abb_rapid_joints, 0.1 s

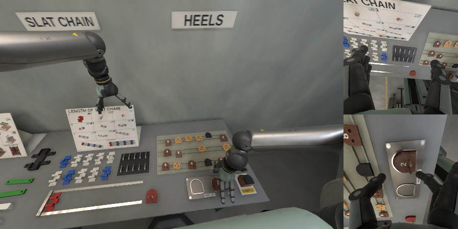R joints 85 67 -119 135 -66 -25 -24, 304 -288 877, 1 1 -100, -100 4 0, 64, tips 0 -42 145, 23 102 130, 0 40 146, -23 102 130. L joints 121 21 -128 71 -75 36 -135, 640 221 1147, 0 0 -100, 0 -100 0, 126, tips 0 76 145, 23 -74 147, 0 -74 147, -23 -74 147. Torso joints 813. Base. Camera 136 -13 1544, 71 -10 -69, -14 -99 0
T_ROB_R: MoveAbsJ [84.6,66.5,-118.5,135.0,-65.6,-24.7,-24.2], vmax, fine, tool0;
T_ROB_R: g_MoveTo 64.2;
T_ROB_R: Set_thumb [0.0,-41.8,144.5];
T_ROB_R: Set_index [23.0,101.7,130.0];
T_ROB_R: Set_middle [0.0,40.1,146.3];
T_ROB_R: Set_ring [-23.0,101.7,130.0];
T_ROB_L: MoveAbsJ [121.4,20.7,-128.2,71.3,-75.2,35.7,-134.6], vmax, fine, tool0;
T_ROB_L: g_MoveTo 126.1;
T_ROB_L: Set_thumb [0.0,75.7,144.9];
T_ROB_L: Set_index [23.0,-74.1,146.5];
T_ROB_L: Set_middle [0.0,-74.1,146.5];
T_ROB_L: Set_ring [-23.0,-74.1,146.5];
Set_torso [812.7];
Set_base [0.0,0.0,0.0];

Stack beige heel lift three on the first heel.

T_ROB_R: MoveAbsJ [88.7,64.8,-117.6,133.6,-67.8,-20.1,-9.7], vmax, fine, tool0;
T_ROB_R: g_MoveTo 64.7;
T_ROB_R: Set_thumb [0.0,-41.9,144.5];
T_ROB_R: Set_index [23.0,102.7,129.0];
T_ROB_R: Set_middle [0.0,40.9,146.3];
T_ROB_R: Set_ring [-23.0,102.7,129.0];
T_ROB_L: MoveAbsJ [121.4,20.6,-128.2,71.2,-75.2,35.8,-134.6], vmax, fine, tool0;
Set_base [0.0,0.1,0.0];
